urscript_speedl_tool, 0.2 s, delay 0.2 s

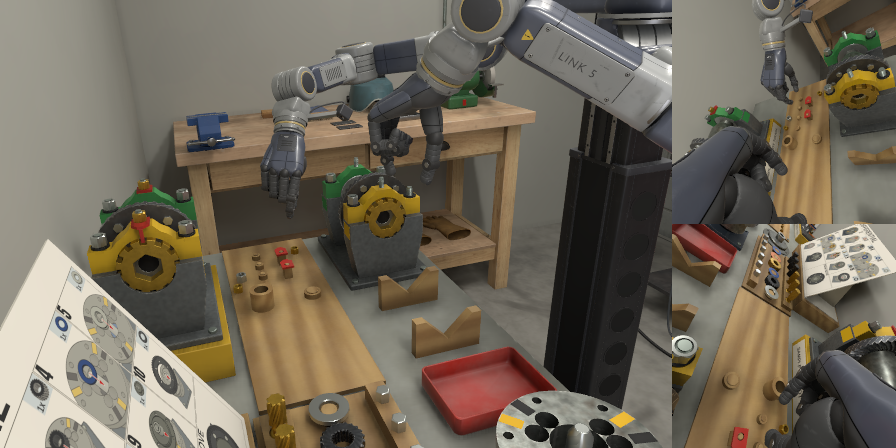R -101 355 930, -10 99 1, -6 0 -100, 16, tips 14 25 124, 15 69 125, 6 44 74, -10 40 66, -22 39 60. L 87 216 688, 0 100 0, 73 0 -69, 27, tips 15 -17 124, 15 -76 125, 6 -43 74, -10 -40 66, -22 -39 60. Base. Camera 505, -2 39 92, 100 5 0

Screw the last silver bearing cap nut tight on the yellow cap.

speedl(in_tool([-0.101, 0.030, 0.112, 0.12, -0.12, 0.69]), a=5) # right
rq_move(212) # right
set_thumb([0.000, 0.000, 0.000]) # right
set_index([0.000, 0.000, 0.000]) # right
set_middle([0.000, 0.000, 0.000]) # right
set_ring([0.000, 0.000, 0.000]) # right
set_little([0.000, 0.000, 0.000]) # right
speedl(in_tool([0.000, 0.000, 0.000, 0.00, 0.00, 0.00]), a=5) # left
rq_move(183) # left
set_thumb([0.000, 0.000, 0.000]) # left
set_index([0.000, 0.000, 0.000]) # left
set_middle([0.000, 0.000, 0.000]) # left
set_ring([0.000, 0.000, 0.000]) # left
set_little([0.000, 0.000, 0.000]) # left
set_base([0.000, 0.000, 0.00])
